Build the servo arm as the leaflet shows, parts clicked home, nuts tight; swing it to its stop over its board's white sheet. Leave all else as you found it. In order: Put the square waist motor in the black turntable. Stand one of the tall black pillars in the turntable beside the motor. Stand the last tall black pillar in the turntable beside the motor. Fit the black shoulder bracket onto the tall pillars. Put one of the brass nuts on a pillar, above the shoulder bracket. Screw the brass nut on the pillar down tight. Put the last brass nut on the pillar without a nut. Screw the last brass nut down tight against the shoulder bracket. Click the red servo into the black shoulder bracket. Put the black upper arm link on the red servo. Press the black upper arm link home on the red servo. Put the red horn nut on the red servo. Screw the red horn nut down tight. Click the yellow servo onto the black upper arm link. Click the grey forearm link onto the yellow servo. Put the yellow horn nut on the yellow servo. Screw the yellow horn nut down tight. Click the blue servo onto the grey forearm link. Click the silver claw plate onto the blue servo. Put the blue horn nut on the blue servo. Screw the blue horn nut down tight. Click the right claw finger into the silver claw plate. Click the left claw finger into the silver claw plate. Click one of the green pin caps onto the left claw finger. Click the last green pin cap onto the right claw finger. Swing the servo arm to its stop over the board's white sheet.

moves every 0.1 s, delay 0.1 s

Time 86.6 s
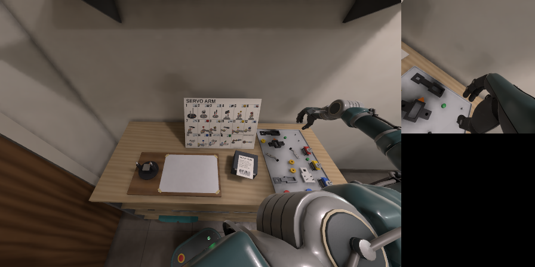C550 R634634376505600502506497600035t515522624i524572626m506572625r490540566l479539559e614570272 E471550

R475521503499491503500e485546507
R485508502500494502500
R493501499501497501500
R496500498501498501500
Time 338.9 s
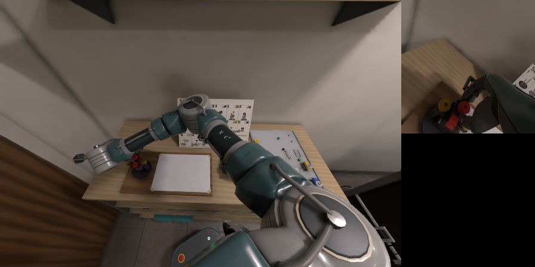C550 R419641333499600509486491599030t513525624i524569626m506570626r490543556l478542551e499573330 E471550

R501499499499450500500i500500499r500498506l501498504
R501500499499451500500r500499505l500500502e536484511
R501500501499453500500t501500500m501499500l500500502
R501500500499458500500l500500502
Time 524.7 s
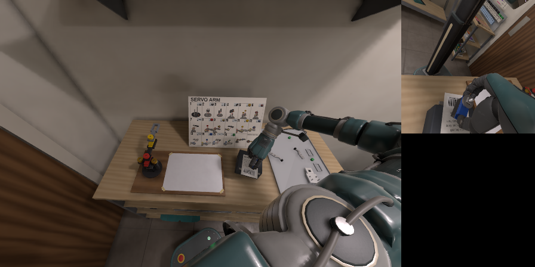C550 R562641326497600497434496425036t515522624i524573625m506572625r490542556l478542551e612559285 E471550

B519532501
B514524500
B508515500
hold
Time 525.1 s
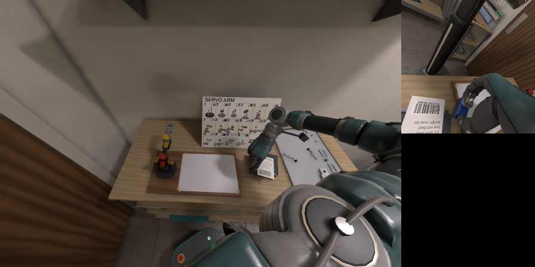C550 R562641326497600497434496425036t515522624i524573625m506572625r490542556l478542551e612559285 E471550

hold
hold
hold
hold
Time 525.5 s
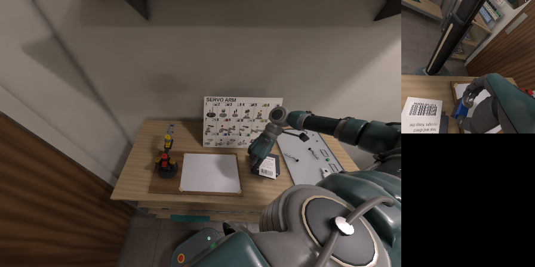C550 R562641326497600497434496425036t515522624i524573625m506572625r490542556l478542551e611559285 E471550

hold
hold
hold
hold
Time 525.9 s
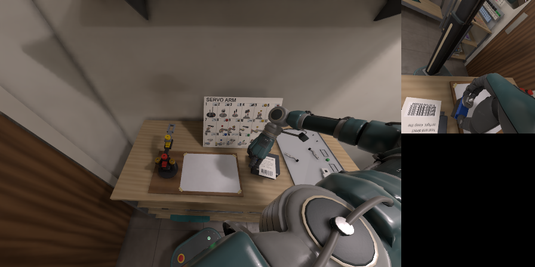C550 R561641326497600497434496425036t515522624i524573625m506572625r490542556l478542551e612559285 E471550

R486495505500510500500
R471490512500520500500
R460486516501526500500
R455484519501531500500
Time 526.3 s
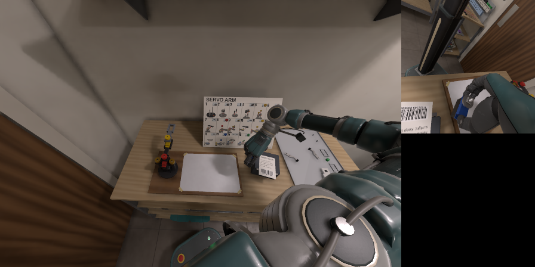C550 R555639328497600497424496435036t515522624i524573625m506572625r490542556l478542551e611559286 E471550

R452483520501534500500
R451484521501534500500
R451485521501534500500
R452485521501534500500
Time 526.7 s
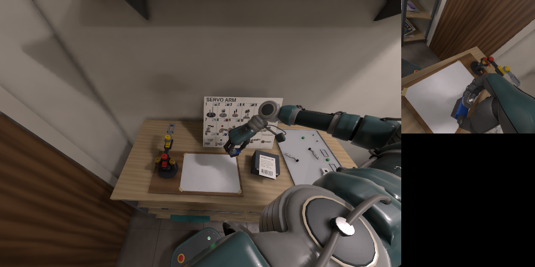C550 R533632339497600500401497485036t515522624i524573625m506572625r490542556l478542551e609559291 E471550

R455485519501532500500
R458486517501529500500
R460488516501528500500
R460489516501527500500
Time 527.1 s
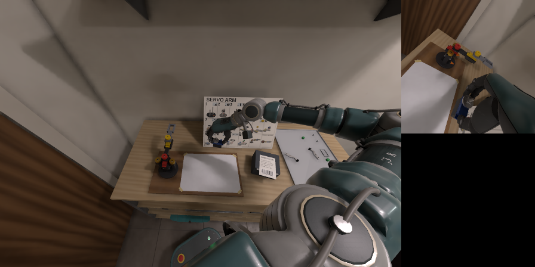C550 R517627347498600501403498526036t515522624i524573625m506572625r490542556l478542551e606559297 E471550

R460488516501527500500
R458488517501529500500e471499537
R456488519502531500500e461497541
R453488521502533499500e450496545
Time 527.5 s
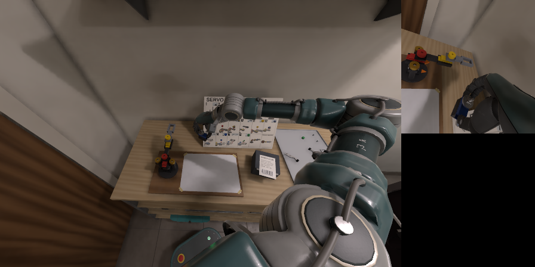C550 R499622354499600501422498563036t515522624i524573625m506572625r490542556l478542551e595560312 E471550

R451489522501534499500
R450490522501535499500
R450492522501536499500
R454496520501533499500
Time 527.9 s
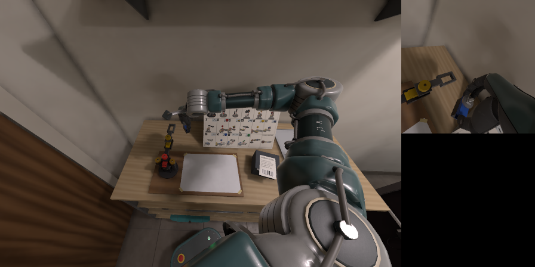C550 R479618364500600502463498593036t515522624i524573625m506572625r490542556l478542551e570559330 E471550

R459501517501529499500e432502517
R471508511501521499500
R483514506501512500500
R494512502501506500500
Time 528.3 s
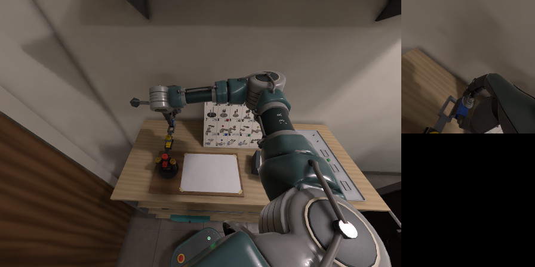C550 R462618371502600501504498600036t515522624i524573625m506572625r490542556l478542551e543560338 E471550

R498505500
hold
Rt502517496m499492497r499501499
hold
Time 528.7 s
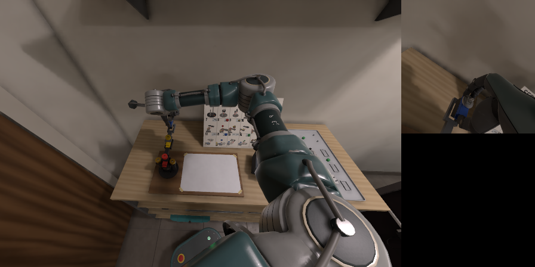C550 R460621372502600502510498599036t515522624i524573625m506572625r490542556l478542551e539562338 E471550

hold
hold
hold
R500498499
hold
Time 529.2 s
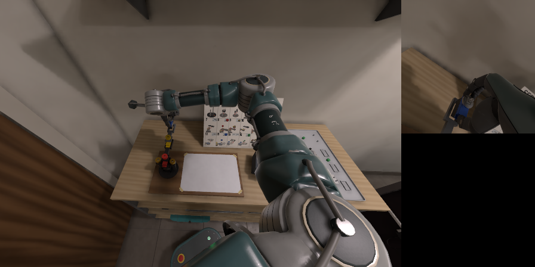C550 R460621372502600502510498600036t515522624i523573625m506572625r490543556l478542551e539562338 E471550

hold
hold
R500502498499500501500
R500504497
R500504497
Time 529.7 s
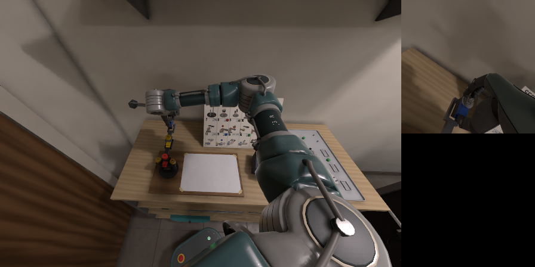C550 R460622372501600501510499600036t515522624i523573625m506572625r490543556l478542551e539562338 E471550

R500503498
R500504498500499500500
R500504498
hold
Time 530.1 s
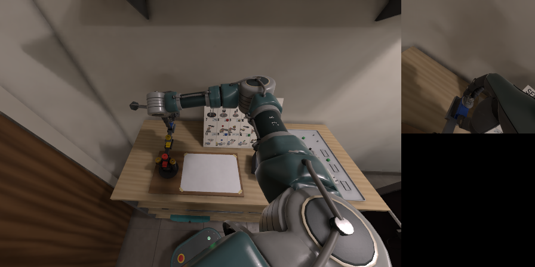C550 R460624372501600501509499600036t515522624i523573625m506572625r490543556l478542551e540563338 E471550

hold
R499499498
R499497498
R500497498m500493498
hold
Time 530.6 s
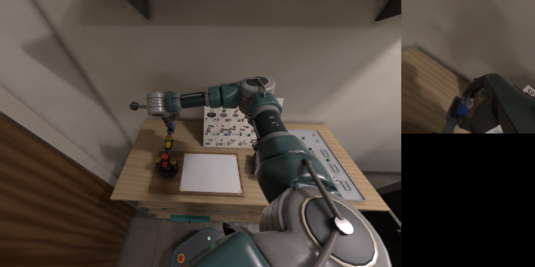C550 R460624372501600501509499600036t515522624i523573625m506572625r490543556l478542551e540563338 E471550

R500498499
hold
hold
hold
R500499499499500501500
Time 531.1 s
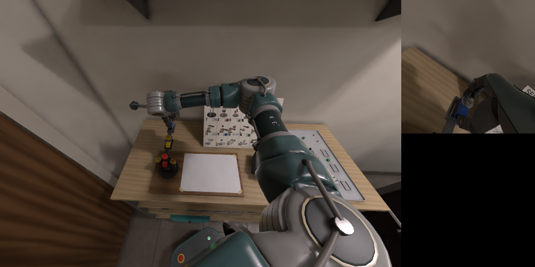C550 R460623372501600501509499600036t515522624i524573625m506572625r490543556l478542551e540563338 E471550

R500499499499500503500
R500500499499500502500
R500500499t501517496
R499501499
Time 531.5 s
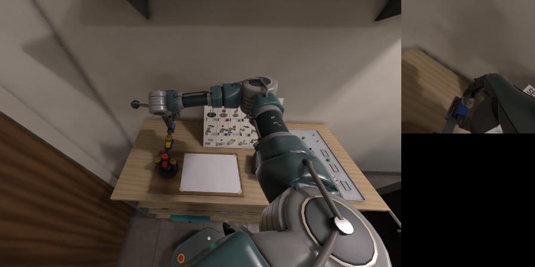C550 R460623372498600499509501600036t515522624i524573625m506572625r490543556l478542551e541563338 E471550

hold
R499501498
R500501498
hold
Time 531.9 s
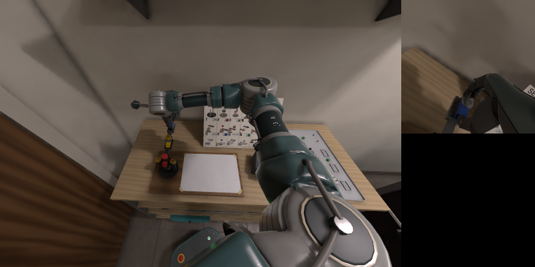C550 R460624372498600499509501600036t515522624i524573625m506572625r490543556l478542551e541564338 E471550

hold
R499500498
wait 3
R499502498
R499504498
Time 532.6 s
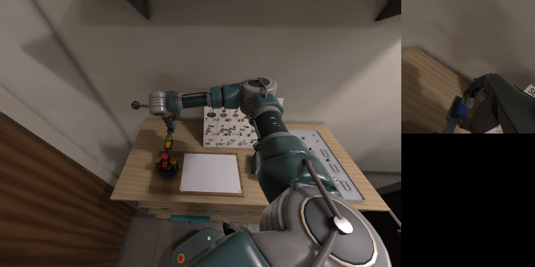C550 R460625372498600499509501600036t515522624i523573625m506572625r490543556l478542551e541564338 E471550

R499506498
R499506498
R499506498e500500500
R499505498
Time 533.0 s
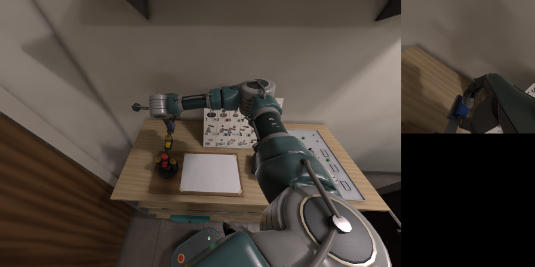C550 R460627372499600499509501600036t515522624i523573625m506572625r490543556l478542551e540565338 E471550

R499504498
R500504498
R500504498
R499505498
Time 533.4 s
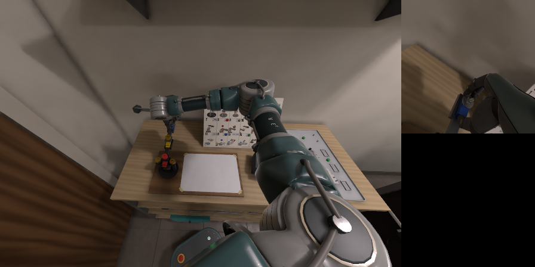C550 R460629372499600500509500600036t515522624i523573625m506572624r490543556l478542551e540565338 E471550

R499507498
R500509498
R500511498
R500512498
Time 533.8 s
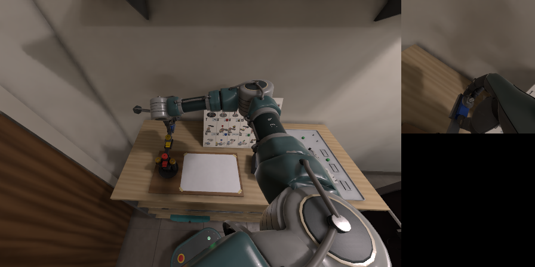C550 R460630373498600500509500600036t515522624i523573625m505572624r490543556l478542551e539566339 E471550

R500512497
hold
R501511497
hold
R501510497
R501504497
R501498497
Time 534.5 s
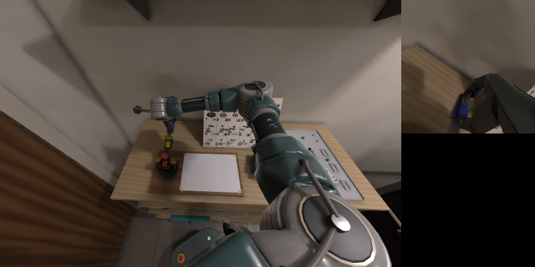C550 R459630373498600500509500600036t514522624i523573625m505572624r490543556l478542551e539566339 E471550

R501496498
R501495498
hold
R500496498
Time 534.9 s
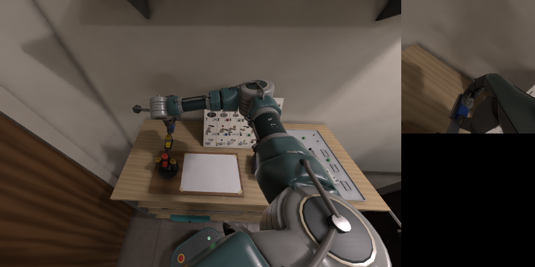C550 R460629372499600500509501600036t515522624i524573625m506572624r490543556l478542551e540566338 E471550

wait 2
Rt501509498i500496499m500497499
Rt501500500i500500499m500499500
Rt500499500i500501500m500501500
Rt500498500i500502500m500502500
Rt500498500i500502501m500502500
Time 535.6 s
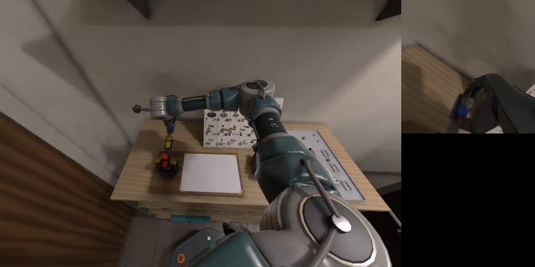C550 R460628372499600500509501600039t515520624i524574625m506573625r490543556l478542551e540565338 E471550

Rt500497500i500503500m500502500
Rt500493500i500507500m500507500r500499504l501498502
Rr500499503l501497503
Ri500503500m500504500r500498507l501498505
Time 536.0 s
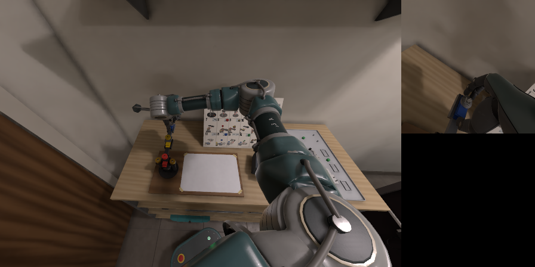C550 R460628372498600499509501600046t515517624i524578625m506577625r490542556l478541551e540565338 E471550

Rr500499504
R500494498
R500483498m501500500r500500502l500500502
R500473499r500500502e501485501
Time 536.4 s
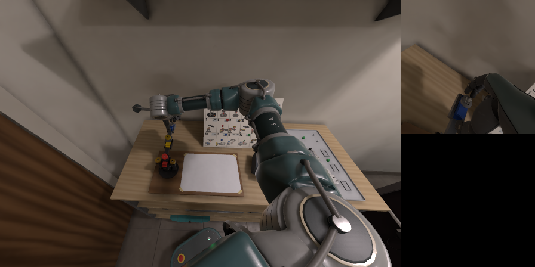C550 R460627372498600499509501600054t515513624i524581625m506581625r490541562l479539556e540565338 E471550

R499468499l500500502
R499474499r500500502
R500487499l501500502
Rr500500502
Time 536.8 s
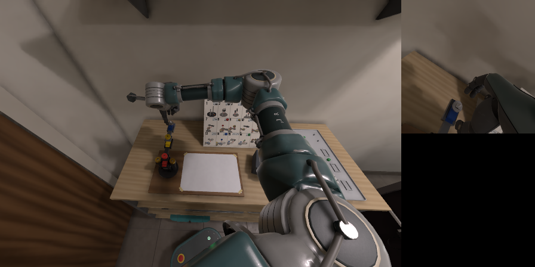C550 R460615372498600500509501600054t515512624i524581625m507581625r490541564l478539558e541558338 E471550

hold
R499500498
hold
hold
R499500498
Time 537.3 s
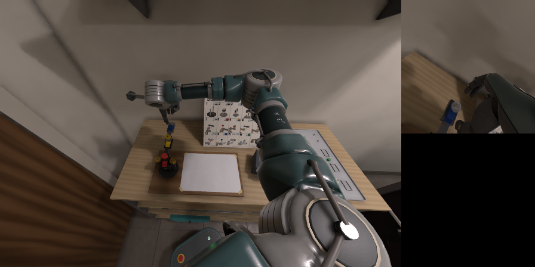C550 R460614372498600499509501600054t515512624i524581625m507581625r490541566l479539560e541558338 E471550

hold
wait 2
R515502495500503500500t500505500i500495500m500496500
R532504491500506500500i500497500m500498500r500499499
R545506489500509500500t500502500m500499501r500499500
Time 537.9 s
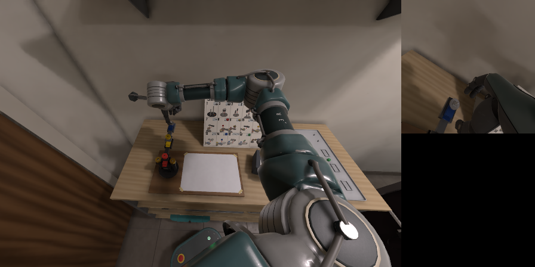C550 R467615370498600499513501599048t515515624i524578625m507578625r490541566l479539560e547559337 E471550

R550506488500511500500t500502500i500499500m500499500
R552507487500512499500t500508499i499495500m500496500r500500499l500500499e539502489
R552508487500512499500t500501500i500499500m500499500r500501500l500501500e541501486
R552508487500511500500t500507499i500496499m500496499r500500499l500500499e541501483
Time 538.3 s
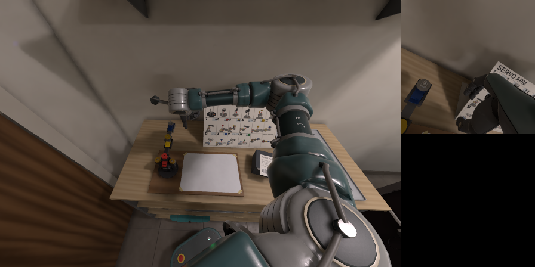C550 R486618366498600500528500596042t515520624i524576625m507576625r490540565l479539559e560560334 E471550

R553508487500511499500t500497500i500501500m500500501r500500501l500500501
R553508487500512499500
R552508487500512500500t500496501m500501501
R552508487499511500500
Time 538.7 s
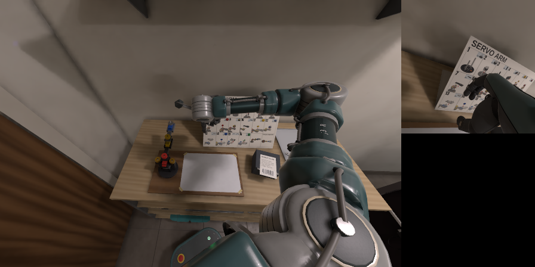C550 R509622361498600501544500590042t515519624i524576625m507576626r490540566l478539560e577560326 E471550

R553508486499511499500
R553508487500512499500
R553509487500512499500
R553509487500511499500
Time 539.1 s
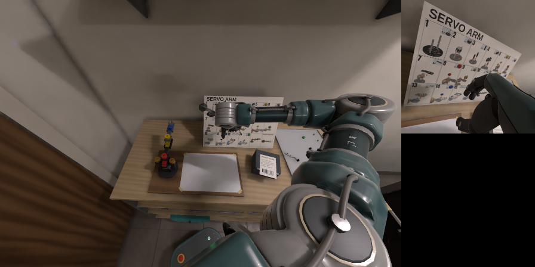C550 R533626356499600501559500581044t515517625i523576625m507576626r490540566l478539560e594561313 E471550

R553509487500511500500
R553508487500512500500
R552508487500512499500
R552509487500511499500
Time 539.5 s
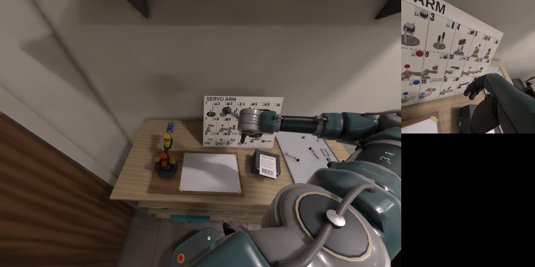C550 R559630351499600501574500567044t515517625i523576625m507576626r490540566l478539560e609558292 E471550

R553510487500511500500e517494460
R553510486500512500500e515496460
R552510486500512500500
R552510487500511499500
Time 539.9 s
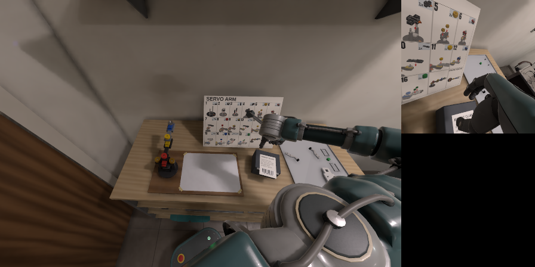C550 R580635346499600501583500555044t515518625i523576625m507576626r490540566l478539560e614556279 E471550

R552510487500511499500
R552510487500512500500e504496475
R552510488500512500500e503497479
R552510488500511499500e502497483
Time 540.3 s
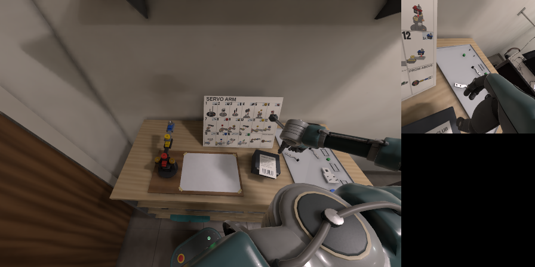C550 R603640341499600501592501540044t515518625i523576625m507576626r490540566l478539560e616553267 E471550

R552511488500511499500e501500487
R552512487500512500500
R552511488500512500500
R552512488500511499500
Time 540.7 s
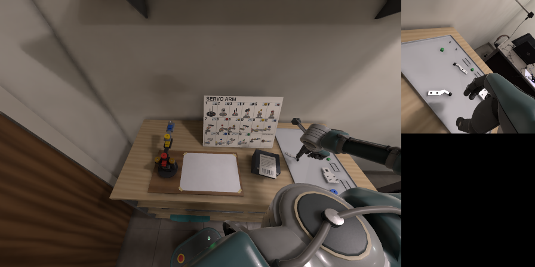C550 R626645336499600500597501523044t515518625i523576625m507576626r490540566l478539560e617553260 E471550

R551513488500511499500
R550514488500511499500e500506507
R548515489500511499500e500510510
R543516490500510499500e499510513
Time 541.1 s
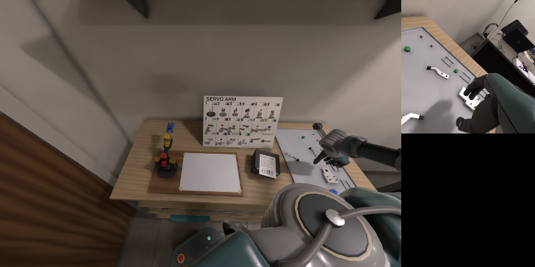C550 R649651331499600500600501507044t515518625i523576625m507576626r490540566l478539560e617554260 E471550

R536517491500508499500
R524519494500505499500
R513518497500503499500
R504511499
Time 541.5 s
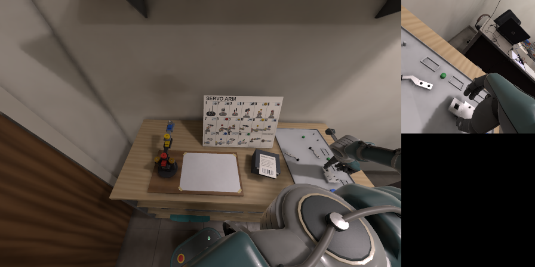C550 R663659327499600500600501496044t515518625i523576625m507576626r490540566l478539560e616557266 E471550

hold
hold
hold
hold
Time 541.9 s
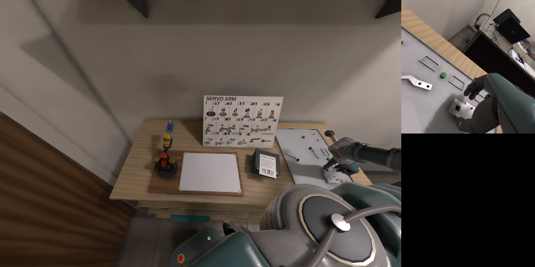C550 R664661327500600500600500496044t515518625i523576625m507576626r490540566l478539560e616558268 E471550

R499499500
R499503501500501500500
R499509503
R499513504
R499515502
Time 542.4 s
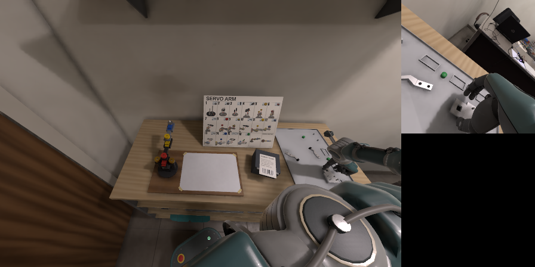C550 R664663328500600500600500495044t515518625i523576625m507576626r490540566l478539560e616559271 E471550

R499511499
hold
hold
R498499499
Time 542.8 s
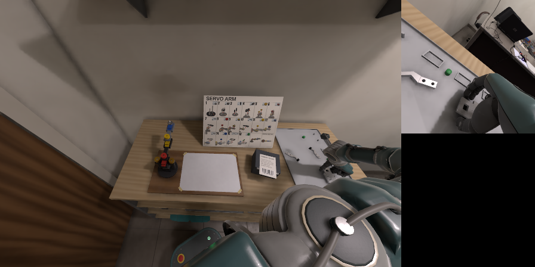C550 R664668328500600500600500495044t515518625i523576625m507576626r490540566l478539560e614560275 E471550

hold
hold
hold
hold
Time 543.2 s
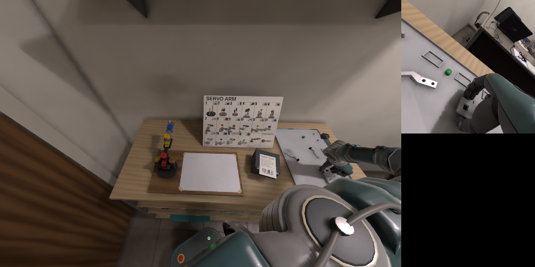C550 R664668329500600500600500495044t515518625i523576625m507576626r490540566l478539560e614560275 E471550

R498498500
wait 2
R498499499
hold
Rt500504500i500498500m500496500
Rt500510500i500492500m500491500
